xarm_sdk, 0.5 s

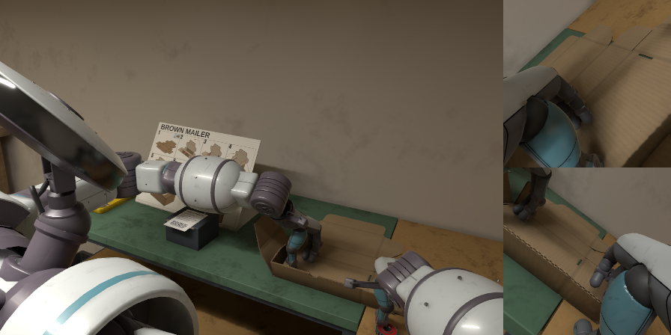R 712 -339 865, 26 9 -96, 91 31 28, 33, tips 24 21 137, 24 95 139, 8 54 93. L 752 -109 866, 0 0 -100, -99 17 0, 49, tips 21 -23 153, 29 -93 155, 6 -93 154. Base. Camera -108 -528 1470, 77 53 -34, 58 -82 3
right.set_servo_cartesian([711.7, -339.1, 865.3, 163.8, -0.2, 108.7])
right.set_gripper_position(232)
right.move_thumb(23.6, 21.4, 137.3)
right.move_index(23.7, 94.5, 138.7)
right.move_middle(8.3, 54.1, 92.7)
left.set_servo_cartesian([752.1, -109.0, 865.9, -180.0, 0.0, -99.6])
left.set_gripper_position(353)
left.move_thumb(21.5, -23.2, 153.1)
left.move_index(29.5, -93.0, 154.8)
left.move_middle(5.9, -93.1, 154.4)
base.move(0.0, 0.0, 0.0)

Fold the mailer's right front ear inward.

right.set_gripper_position(236)
right.move_thumb(23.4, 20.9, 137.8)
right.move_index(23.4, 94.4, 138.7)
right.move_middle(8.2, 54.1, 93.4)
left.set_servo_cartesian([752.2, -109.2, 850.1, -180.0, 0.0, -99.6])
left.set_gripper_position(355)
left.move_thumb(21.7, -23.4, 153.3)
left.move_index(30.4, -93.0, 154.7)
left.move_middle(5.9, -92.7, 154.3)
base.move(-0.2, 0.0, 0.0)
